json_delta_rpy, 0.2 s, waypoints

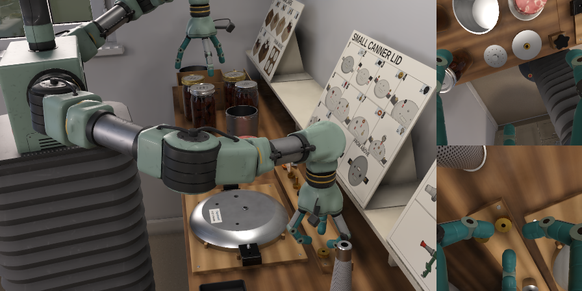R 539 -454 52, 3 0 -100, -41 91 -1, 37, tips 0 -28 133, 22 13 132, -22 13 133. L 459 160 298, 0 0 -100, 0 -100 0, 142, tips 0 82 147, 71 -41 147, -71 -41 147. Base. Camera 129 -1177 673, 24 87 -43, 96 -29 -5

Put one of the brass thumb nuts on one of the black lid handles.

{"right": {"position": {"x": 2.8, "y": -1.9, "z": -1.2}, "rotation": {"roll": 0.0, "pitch": 0.0, "yaw": -4.2}, "thumb": {"thumb_x": 0.0, "thumb_y": -2.0, "thumb_z": -0.2}, "index": {"index_x": -0.7, "index_y": -0.3, "index_z": 0.0}, "middle": {"middle_x": 1.7, "middle_y": -0.6, "middle_z": -0.5}}, "left": {"position": {"x": -0.4, "y": -0.2, "z": 0.3}, "rotation": {"roll": -0.1, "pitch": 0.0, "yaw": 0.0}}, "base": {"forward": -0.1, "left": 0.4, "turn_left": 0.0}}
